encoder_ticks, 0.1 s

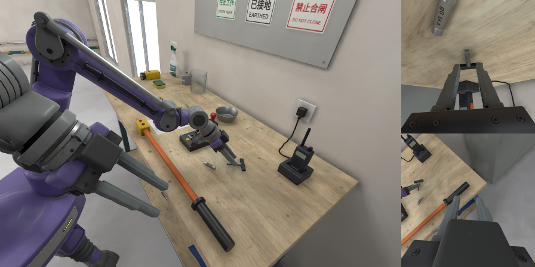R joints -22 -18 83 -4 45 28, 429 -13 278, 60 22 -77, 0 -96 -27, 32. L joints 22 21 127 14 46 -18, 568 384 31, 63 11 -77, -16 99 0, 31. Torso joints 313. Camera 523 -184 536, -13 81 -58, 98 20 5
1803,1838,2996,2003,2555,2362,32,2303,2289,3489,2204,2571,1841,31,313

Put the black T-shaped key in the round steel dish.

1803,1838,2995,2003,2555,2361,32,2299,2313,3498,2201,2570,1847,31,313
